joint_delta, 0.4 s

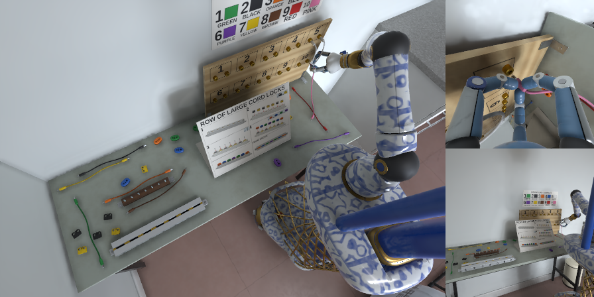R joints 3 55 -32 96 99 62 84, 654 -101 141, 60 46 -66, -78 14 -61, 8, tips 0 -12 132, 12 6 132, -10 5 132. Torso joints 587. Base. Camera -18 605 1016, 38 -16 -91, -29 -96 4

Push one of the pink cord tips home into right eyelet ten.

R494503502492506487505492t500501500i489498492m511498492 B500500500
